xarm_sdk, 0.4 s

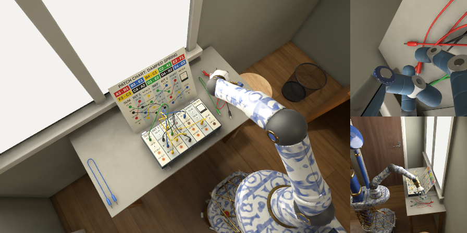R 665 -164 112, 35 -62 -71, -2 75 -66, 26, tips 0 28 102, 15 9 146, -15 9 147. Base. Camera 340 359 995, 30 -22 -93, -58 -82 1
arm.set_servo_cartesian([664.8, -163.7, 112.5, -136.8, 14.4, -165.4])
arm.set_gripper_position(154)
arm.move_thumb(0.0, 28.2, 102.3)
arm.move_index(15.0, 9.0, 146.3)
arm.move_middle(-14.6, 8.7, 146.7)
base.move(0.0, 0.0, 0.0)

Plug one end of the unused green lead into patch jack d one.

arm.set_servo_cartesian([705.8, -183.0, 64.9, -134.9, 0.5, -147.4])
arm.set_gripper_position(152)
arm.move_thumb(0.0, 28.2, 102.0)
arm.move_index(15.0, 8.9, 146.3)
arm.move_middle(-14.5, 8.6, 146.8)
base.move(-0.1, 0.0, 0.0)
